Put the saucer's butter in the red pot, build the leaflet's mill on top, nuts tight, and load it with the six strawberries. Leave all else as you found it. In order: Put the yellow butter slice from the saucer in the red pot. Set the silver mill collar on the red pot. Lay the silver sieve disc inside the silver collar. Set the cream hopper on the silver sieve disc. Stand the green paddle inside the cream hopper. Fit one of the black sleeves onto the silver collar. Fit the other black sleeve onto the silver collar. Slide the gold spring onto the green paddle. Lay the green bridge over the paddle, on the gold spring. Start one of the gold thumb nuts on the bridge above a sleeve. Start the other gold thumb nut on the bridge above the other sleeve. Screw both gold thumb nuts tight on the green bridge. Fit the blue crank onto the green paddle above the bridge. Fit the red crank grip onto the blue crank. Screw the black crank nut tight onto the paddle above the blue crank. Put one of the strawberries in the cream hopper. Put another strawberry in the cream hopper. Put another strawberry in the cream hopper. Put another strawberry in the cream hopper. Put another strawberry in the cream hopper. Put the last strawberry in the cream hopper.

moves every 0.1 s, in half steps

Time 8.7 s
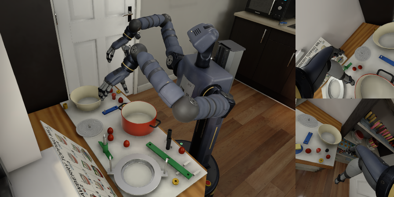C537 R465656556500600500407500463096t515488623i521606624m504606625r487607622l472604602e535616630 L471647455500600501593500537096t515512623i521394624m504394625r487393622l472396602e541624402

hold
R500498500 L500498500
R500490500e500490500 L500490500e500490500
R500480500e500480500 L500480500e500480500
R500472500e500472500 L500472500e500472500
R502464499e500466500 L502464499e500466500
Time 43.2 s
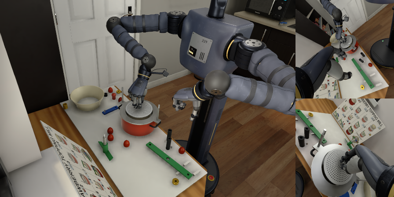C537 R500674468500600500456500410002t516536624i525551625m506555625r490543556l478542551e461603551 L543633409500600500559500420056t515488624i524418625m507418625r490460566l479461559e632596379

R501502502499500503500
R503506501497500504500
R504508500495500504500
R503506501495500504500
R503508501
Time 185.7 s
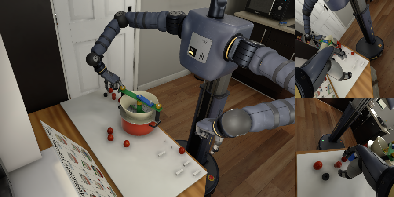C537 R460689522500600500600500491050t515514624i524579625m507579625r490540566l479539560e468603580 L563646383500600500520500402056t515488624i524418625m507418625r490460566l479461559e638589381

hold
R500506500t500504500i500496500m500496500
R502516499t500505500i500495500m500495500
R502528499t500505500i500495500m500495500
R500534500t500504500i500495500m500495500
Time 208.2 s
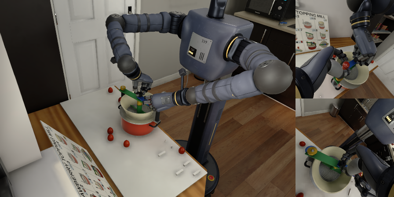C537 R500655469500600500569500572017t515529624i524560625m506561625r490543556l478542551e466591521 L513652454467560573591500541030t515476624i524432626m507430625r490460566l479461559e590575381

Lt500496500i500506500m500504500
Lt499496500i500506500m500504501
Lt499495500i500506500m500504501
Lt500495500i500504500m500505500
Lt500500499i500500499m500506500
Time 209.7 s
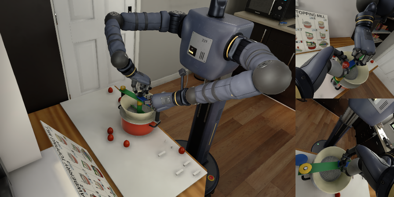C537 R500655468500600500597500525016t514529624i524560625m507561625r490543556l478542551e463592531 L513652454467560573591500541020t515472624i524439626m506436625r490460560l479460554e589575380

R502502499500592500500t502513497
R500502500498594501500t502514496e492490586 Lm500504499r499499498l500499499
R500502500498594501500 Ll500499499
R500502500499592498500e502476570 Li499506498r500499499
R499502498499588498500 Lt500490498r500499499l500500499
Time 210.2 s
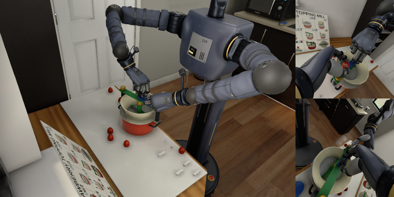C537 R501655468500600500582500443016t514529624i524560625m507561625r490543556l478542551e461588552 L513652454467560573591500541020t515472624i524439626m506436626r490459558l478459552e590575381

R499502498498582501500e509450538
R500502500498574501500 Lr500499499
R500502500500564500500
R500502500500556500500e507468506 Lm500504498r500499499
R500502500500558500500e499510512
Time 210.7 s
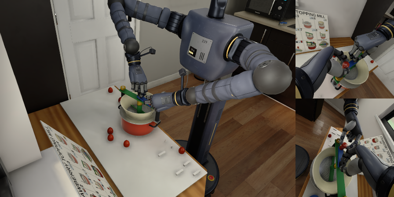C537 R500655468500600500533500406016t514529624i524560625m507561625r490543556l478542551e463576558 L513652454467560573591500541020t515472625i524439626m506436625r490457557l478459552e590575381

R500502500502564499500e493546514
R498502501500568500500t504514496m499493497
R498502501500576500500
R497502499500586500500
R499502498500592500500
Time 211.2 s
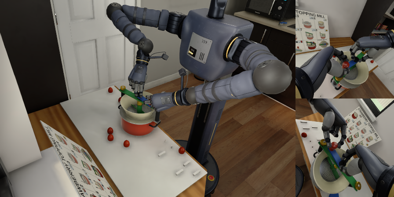C537 R500655468501600500464500407016t515529624i524560625m506560625r490543556l478542551e461587556 L513652454467560573591500541020t515472625i524439626m506436625r490457556l478459552e590575381

R499502498501594502500e494520408
R500502500501594502500
R500500500503594501500e508518392
R500502500502594499500e517508392 Le500500500
R500502500503594501500e526476392
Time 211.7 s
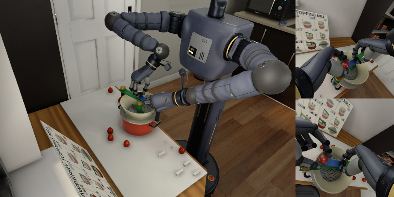C537 R500655468501600499406500467016t515529624i524560625m506560625r490543556l478542551e463591531 L513652454467560573591500541020t515472625i524439626m506436625r490457556l478459552e589575381

R501500502503594501500e534450400
R501502502503594501500e538438413
R501500502503586501500t501514496i498492497m500494498e540440430
R501500502504576498500e529466453
R501500502502560499500e512508474
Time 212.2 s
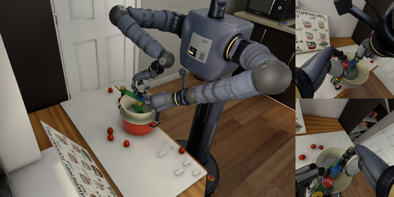C537 R500655468500600499410500543016t515529624i524560625m506561625r490543556l478542551e471578511 L513652454467560573591500541020t515472625i524439626m506436625r490457556l478459552e590575381

R501500502502542499500t501511497i499494498m500495498e495562494
R501500502502524499500t501510497e487574506
Rt501511497i499493498
Rt501513497m500494498
Rt501511498i499495499m500496499
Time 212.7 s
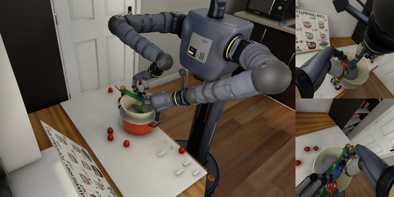C537 R500655468500600500417500556016t515529624i524560625m506560625r490543556l478542551e470589510 L513652454467560573591500541020t515472625i524439626m506436625r490457556l478459552e590575381

R500500500500500500500t501509498
R500502500t500504499i499498499m500498499
R500504500t500499500i500500499m500500499
R500502500500498500500t500498500i500502500m500502500
R500500500500494500500t500497500i500503500m500503500e502490499
R500500500500484500500t500496499i500504500m500504500e501482502
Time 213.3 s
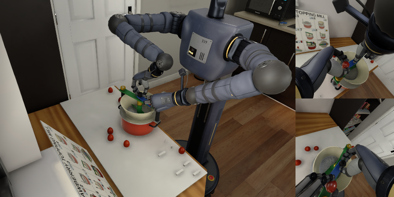C537 R500655469500600500416500554022t514526624i524563625m506563625r490543556l478542551e470588511 L513652454467560573591500541020t515472625i524439626m506436625r490457556l478459552e590575381

R502498499500472500500t500495500i500507500m500507500r500499502l500499501
R500498500500454500500t501498500m500506500r500498506l501498505
R500500500500432500500t501500500r500499504l500499504
R500500500500418500500i500502500r500497504l500499503
R501500502500410500500t500501500r500498504l500500502e483468552
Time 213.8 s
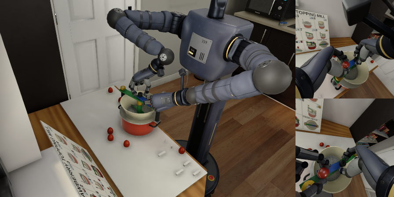C537 R500655468500600500400500499031t515523624i524569625m506569625r490540561l478540555e468583516 L513652454467560573591500541020t515472625i524439626m506436625r490457556l478459552e590575381

R500498500500408500500
R500498500500408500500
R501500502500406500500r500500502l500500502e481480595
R501500502500406500500
R500500500500406500500r500501501e492484604
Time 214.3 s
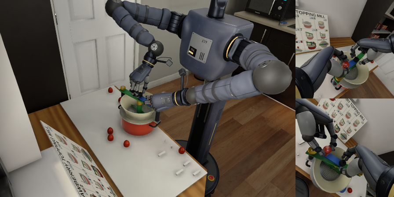C537 R500655469500600501438500422031t515524624i524570625m506569625r490539565l478540558e463577538 L513652454467560573591500541020t515472625i524439626m506436625r490457556l478459552e590575381

R498500501499408498500r500501501l501500501
R498500501499408498500l501499502e507474579
R500500500499410498500l501500501
R499498498499428498500l500500501
R498498496499456498500
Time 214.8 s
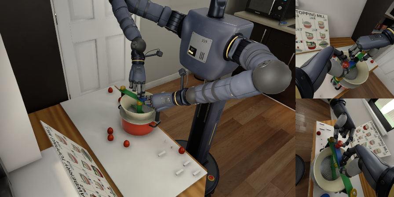C537 R500655469500600500509500400031t515524624i524570625m506569625r490540566l479539560e465568555 L513652454467560573591500541020t515472625i524439626m506436625r490457556l478459552e590575381

R498498496500472500500e515460484
R499500498500478500500
R500500500500478500500
R501500502502478499500
R499500498500478500500e521454466
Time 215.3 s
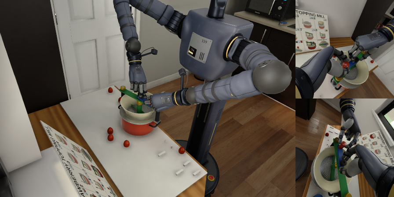C537 R500655469500600500530500405031t515524624i524570625m506569625r490540566l479539560e470556548 L513652454467560573591500541020t515472625i524439626m506436625r490457556l478459552e590575381

R498500496500478500500e497504499
R499502498500470500500
R501502502500454500500e453624555
R497500504500444500500e461632548
R497500504500436500500
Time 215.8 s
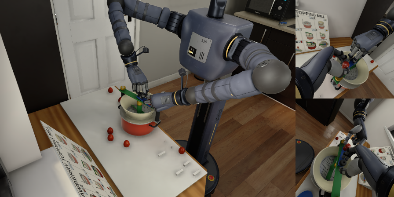C537 R500655469500600500564500423031t515524624i524570625m506569625r490540566l479539560e463575555 L513652454467560573591500541020t515472625i524439626m506436625r490457556l478459552e590575381

R500500500500422500500
R503498496500410500500 Li499507498m500503499l500499499
R501500497500404500500
R500500500500406500500e501524422
R500500500500412500500
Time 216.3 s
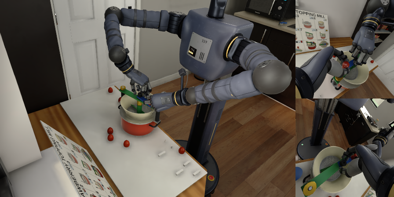C537 R500655468500600500600500496031t515524624i524570625m506569625r490540566l479539560e461588543 L513652454467560573591500541020t515472625i524439626m506436625r490457556l478458551e590575381

R500500500500424500500e508504429
R502500499500444500500
R500500500501464502500
R499502503501482502500
hold
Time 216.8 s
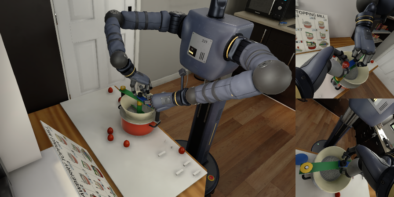C537 R500655469500600500594500534031t515524624i524570625m506569625r490540566l479539560e463589531 L513652454467560573591500541020t515472625i524439626m506436625r490457556l478458551e590575381

hold
hold
R502500499500498500500t500505500i500495500m500495500
R501498497500496500500
R499498498500500500500
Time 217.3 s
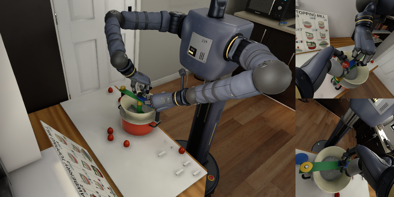C537 R500655468500600500594500535023t515528624i524566625m506565625r490540566l479539560e463589530 L513652454467560573591500541020t515472625i524439626m506436625r490457556l478458551e590575381

R500500500500504500500t500504500i500495500m500495500
Rm500495500
Rt500504500i500495500m500501500
Rt500499500i500495500
R500500500500502500500i500497500 Lt501490497i498507498
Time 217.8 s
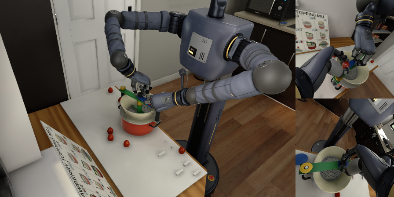C537 R500655468500600500594500533019t515529625i524561626m506565625r490540566l479539560e463589531 L513652454467560573591500541020t515472625i524439626m506436625r490457556l478458551e590575381

R500500500500514500500t500506499i499498499m500495499r500500499l500500499
R500500500500528500500t501512497i499497498m500492498r500500497l500500497
R500500500500548500500t501509498i499498499m500495499l501500497e494492538
R500500500500566500500t501508498i499497499m500496499r500500497
R500500500500582500500t501509498i499496499m500495499r500500497l501501498
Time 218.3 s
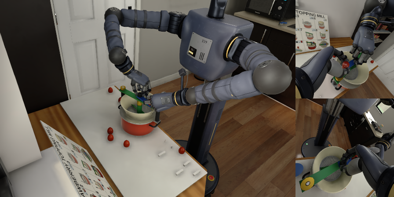C537 R500655468500600500600500492017t515530624i524561625m506564626r490540563l479540557e461588539 L513652454467560573591500541020t515472624i524439626m506436625r490457556l478458551e590575381

R500500500500592500500t501510498m500494498r500500497l500500498e497480581
R498500501498596501500t501511497i499495498r500500497l500500498
R498500501498594501500t501512496i499494498m500493497r500500497l500500498e507460565
R500500500500580500500t502513496i498493498m500492497l500501498
R500500500500564500500m500491496r500501497l500501498e511442519
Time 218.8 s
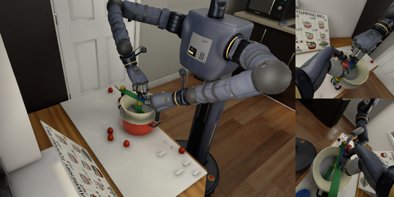C537 R500655468500600500562500422016t515531624i524561625m506564626r490540559l479540553e462580556 L513652454467560573591500541020t515472624i524439626m506436625r490457556l478458551e590575381

R497500499500556500500l500501498e515430499
R498500501500552500500e514438493
R501500502500550500500r499501499l500501499e507476501
R501500502500548500500e496524515
R498500501500548500500e489558523
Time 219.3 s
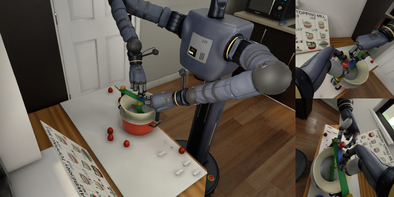C537 R500655468500600500520500402016t515531624i524561625m506563625r490542557l478542551e464572557 L513652454467560573591500541020t515472624i524439626m506436625r490457556l478458551e589575381

R498500501501554502500r500501499e487564515
R497500499501568502500
R497500499500578500500
R499500498500588500500
R499500498500596500500e494520412
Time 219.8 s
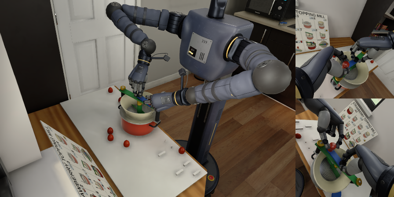C537 R500655468501600500452500412016t516531624i524561625m506563625r490542556l478542551e461585553 L513652454467560573591500541020t515472624i524439626m506435625r490457556l478458551e589575381

R497500499500598500500
R498500501501598502500e507516390
R498500501501598502500e516514390
R500498500501598502500e529484389
R501498502503598501500t499513496r500501500e539442395
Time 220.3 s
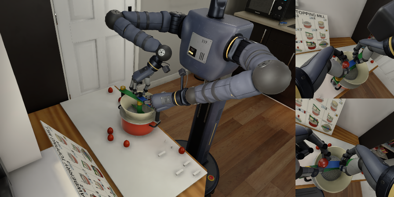C537 R500655468501600500401500484016t516531624i523561625m506563625r490542556l478542551e464587525 L513652454467560573591500541020t515472624i524439626m506435625r490457556l478458551e589575381

R498498501503598501500e546422410
R498498501500590500500e538456435
R499498503500578500500
R499500503500558500500e503532483
R501500502500538500500e489574501
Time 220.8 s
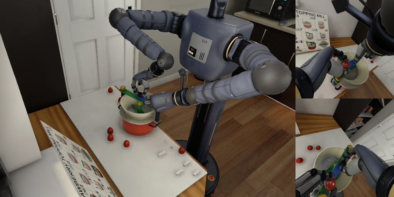C537 R500655468500600500414500551016t514530624i523560625m506563625r490543556l478542551e472581510 L513652454467560573591500541020t515472624i524439626m506435625r490457556l478458551e589575381

R501498502500520500500e488574508
hold
hold
R501498502500500500500 Lt499491498i499508497
hold
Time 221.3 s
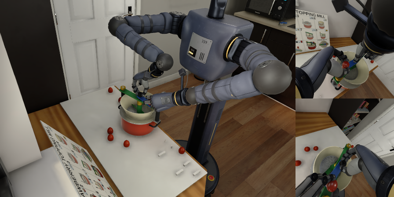C537 R500655468500600500418500557016t514530624i523560625m506563625r490543556l478542551e470590510 L513652454467560573591500541020t515472624i524439626m506435625r490457556l478458551e590575381

Rt501512497i500496499m499494498
R501500502t500504499i500498499m500498499
R501502502t500499500i500501500m500501500
R500500500500496500500t500498500i499502500m501502500
R500498500500492500500t500497500i499504500m500504500e502480499
R500498500500482500500t500497500i500505500m500505500
